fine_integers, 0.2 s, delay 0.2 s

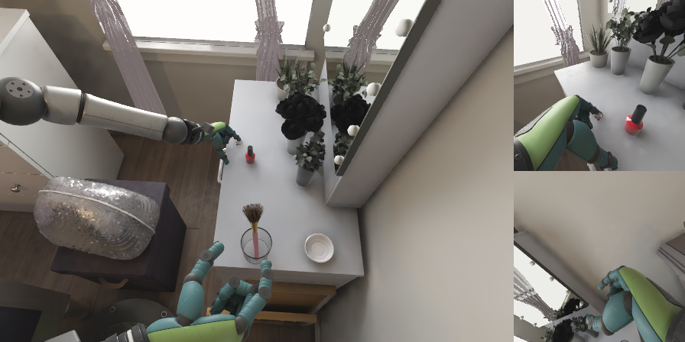R 558 -104 429, 74 61 -27, 63 -77 -1, 34, tips 15 13 124, 15 80 125, 6 44 74, -10 40 66, -21 39 59. L 741 314 18, 33 -46 -83, -78 -63 4, 60, tips 15 6 125, 15 -94 127, 6 -44 74, -10 -40 66, -21 -39 59. Camera 526 -188 824, 26 42 -87, 86 -51 2
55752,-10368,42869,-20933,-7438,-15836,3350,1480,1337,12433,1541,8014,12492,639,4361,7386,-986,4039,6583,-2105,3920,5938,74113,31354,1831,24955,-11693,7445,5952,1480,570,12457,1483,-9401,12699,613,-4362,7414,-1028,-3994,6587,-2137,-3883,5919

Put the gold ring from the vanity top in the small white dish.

55758,-10370,42870,-20933,-7436,-15836,3349,1493,1319,12433,1543,8033,12493,641,4360,7343,-990,4026,6534,-2160,3918,5973,74693,31745,3347,25427,-11269,7249,4482,1488,-1409,12452,1483,-10201,12499,610,-4354,7467,-1036,-3993,6601,-2099,-3887,5921
